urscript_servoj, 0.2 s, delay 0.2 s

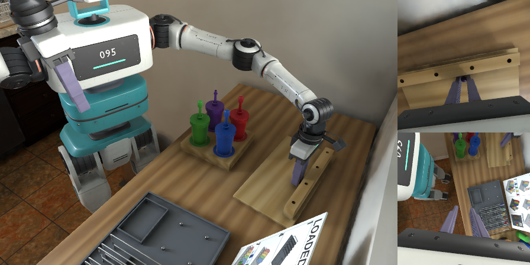R joints 137 44 -97 102 -46 99 -26, 360 -156 1228, 0 18 -98, 100 -1 0, 36. L joints 85 31 -98 39 -84 80 20, 621 366 875, 0 0 -100, 21 -98 0, 17. Torso joints 383. Base. Camera 956 -281 1578, -63 47 -62, 60 80 1
servoj([2.3900, 0.7721, -1.6877, 1.7777, -0.8065, 1.7247, -0.4599]) # right
rq_move(183) # right
servoj([1.4893, 0.5470, -1.7083, 0.6812, -1.4741, 1.4002, 0.3441]) # left
rq_move(222) # left
set_torso([0.383])
set_base([0.000, 0.000, 0.0000])

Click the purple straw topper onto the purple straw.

servoj([1.5465, 0.5645, -1.7024, 0.7140, -1.4743, 1.4570, 0.3592]) # left
rq_move(255) # left
set_base([0.000, 0.000, -0.0002])
